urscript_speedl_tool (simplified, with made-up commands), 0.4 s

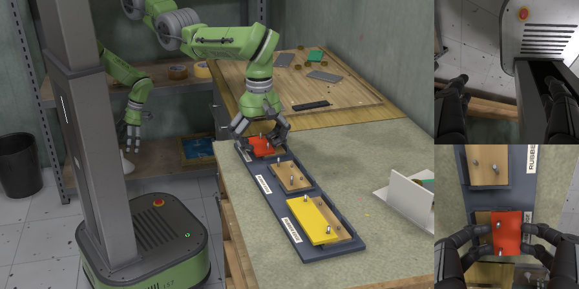R 75 571 965, 1 100 0, -97 0 -26, 43, tips 18 -30 131, 18 29 131, -18 29 131, -18 -30 131. L -417 913 1611, -36 91 -22, 54 0 -84, 126, tips 18 74 147, 18 -74 147, -18 -74 147, -18 74 147. Base. Camera 1465, -3 50 86, 100 5 0

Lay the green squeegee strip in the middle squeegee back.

right: speedl(in_tool([0.000, 0.000, -0.072, 0.00, 0.00, 0.00]), a=5)
right: rq_move(154)
right: set_thumb([0.000, -0.004, 0.002])
right: set_index([0.000, 0.003, 0.001])
right: set_middle([0.000, 0.007, 0.002])
right: set_ring([0.000, -0.006, 0.003])
left: speedl(in_tool([0.000, 0.000, 0.000, 0.00, 0.00, 0.00]), a=5)
left: rq_move(0)
left: set_thumb([0.000, 0.000, 0.000])
left: set_index([0.000, 0.000, 0.000])
left: set_middle([0.000, 0.000, 0.000])
left: set_ring([0.000, 0.000, 0.000])
set_base([0.000, 0.000, 0.000])
